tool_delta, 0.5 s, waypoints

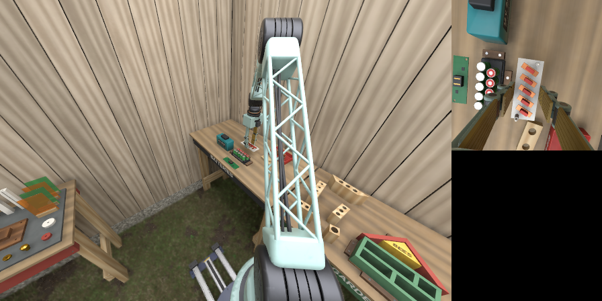R 186 658 956, -1 100 0, 80 0 61, 57. Base. Camera 740, 0 60 80, 100 0 0

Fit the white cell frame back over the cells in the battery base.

R487405491500499500490 B500500500
